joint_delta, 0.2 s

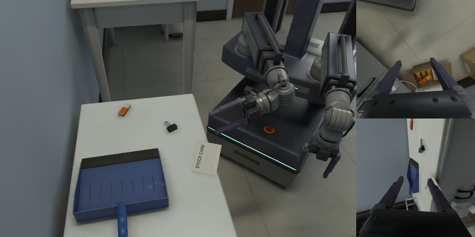R joints -37 26 38 -73 -75 4, 604 -33 574, 76 -59 -28, -13 29 -95, 67. L joints 15 3 7 0 -88 0, 452 278 403, 3 1 -100, -26 97 0, 80. Torso joints 152. Camera 1205 257 1215, -59 -43 -69, -59 81 0

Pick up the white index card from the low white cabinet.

R498500500492499502500 L500500500500501500500 T472
